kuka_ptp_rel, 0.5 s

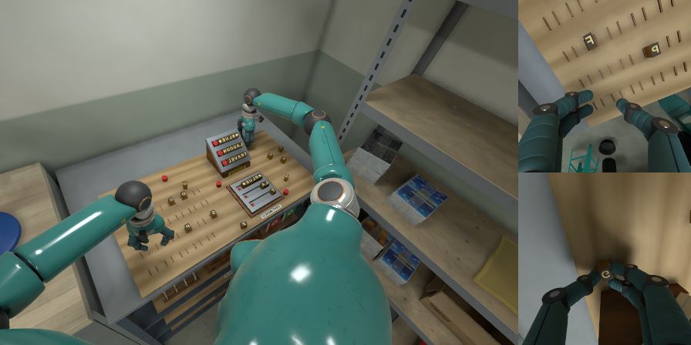R joints 74 77 -67 61 -79 79 20, 530 -516 889, 4 8 -100, -93 36 0, 11, tips 0 -14 146, 12 16 146, -12 13 146. L joints 107 51 -85 112 -82 78 -53, 408 69 952, 0 0 -100, -71 -71 0, 32, tips 0 25 146, 12 -24 146, -12 -24 147. Torso joints 464. Base. Camera 53 199 1657, 30 -59 -75, -81 -58 14

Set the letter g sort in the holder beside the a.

R: PTP_REL {A1 -0.06, A2 -0.16, A3 -0.02, A4 -0.18, A5 -0.03, A6 -0.10, A7 -0.07}
R: GRIP(0.0)
R: SET_thumb({thumb_x 0.0, thumb_y 10.0, thumb_z -3.9})
R: SET_index({index_x 0.0, index_y -3.2, index_z -3.0})
R: SET_middle({middle_x 0.0, middle_y -8.2, middle_z -2.5})
L: GRIP(32.1)
